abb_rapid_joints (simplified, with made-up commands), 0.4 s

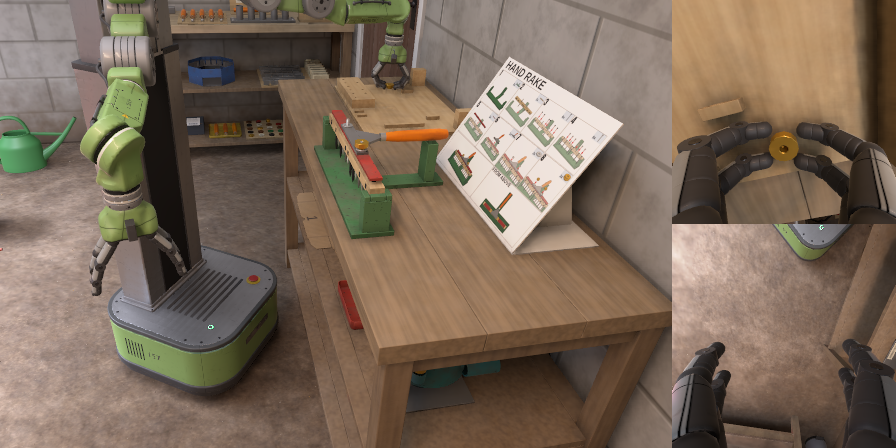R joints 55 -25 82 31 146 107 43, 308 -520 787, 0 0 -100, 67 74 0, 126, tips 18 -74 147, 18 74 147, -18 74 147, -18 -74 147. L joints 53 27 40 19 33 -105 -2, 408 640 810, 0 0 -100, -95 -32 0, 23, tips 18 19 131, 18 -20 130, -18 -19 131, -18 19 131. Torso joints 709. Base. Camera 916 -1105 1399, -31 79 -54, 92 39 4
T_ROB_R: MoveAbsJ [55.0,-24.8,82.4,30.7,145.9,107.3,42.7], v10, fine, tool0;
T_ROB_R: g_MoveTo 126.1;
T_ROB_R: Set_thumb [18.4,-73.9,146.7];
T_ROB_R: Set_index [18.4,73.7,146.7];
T_ROB_R: Set_middle [-18.4,73.7,146.7];
T_ROB_R: Set_ring [-18.4,-73.7,146.7];
T_ROB_L: MoveAbsJ [53.5,27.4,40.1,19.4,33.1,-105.2,-1.6], v10, fine, tool0;
T_ROB_L: g_MoveTo 23.0;
T_ROB_L: Set_thumb [18.5,19.4,130.7];
T_ROB_L: Set_index [18.4,-19.7,130.2];
T_ROB_L: Set_middle [-18.4,-18.9,130.7];
T_ROB_L: Set_ring [-18.4,18.9,130.6];
Set_torso [709.1];
Set_base [0.0,0.0,0.0];

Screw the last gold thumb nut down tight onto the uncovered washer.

T_ROB_R: Set_index [18.4,73.6,146.7];
T_ROB_R: Set_middle [-18.4,73.6,146.7];
T_ROB_R: Set_ring [-18.4,-73.6,146.7];
T_ROB_L: MoveAbsJ [53.7,27.0,40.1,19.7,33.3,-104.7,-2.0], v10, fine, tool0;
T_ROB_L: g_MoveTo 9.3;
T_ROB_L: Set_thumb [18.4,12.9,130.6];
T_ROB_L: Set_index [18.4,-11.4,130.3];
T_ROB_L: Set_middle [-18.4,-10.6,130.7];
T_ROB_L: Set_ring [-18.4,10.6,130.6];
Set_base [-0.1,0.1,0.0];
